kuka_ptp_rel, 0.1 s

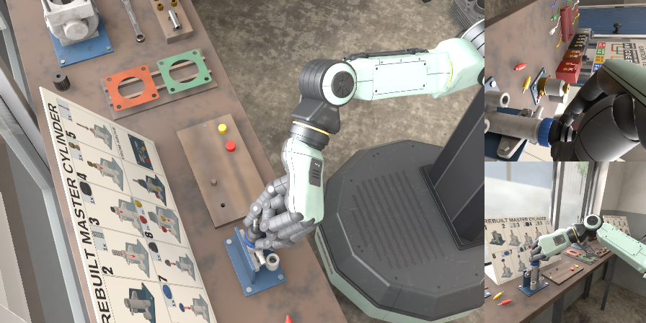R joints -6 -4 113 43 -65 -110, 570 182 143, 76 11 -64, -11 99 4, 10, tips 16 36 148, 21 76 150, 8 54 76, -13 52 68. Torso joints 700. Camera 683 504 985, -13 -47 -87, -96 27 -1

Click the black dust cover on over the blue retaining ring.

PTP_REL {A1 0.07, A2 -0.04, A3 0.77, A4 -0.13, A5 -0.52, A6 0.43}
GRIP(0.0)
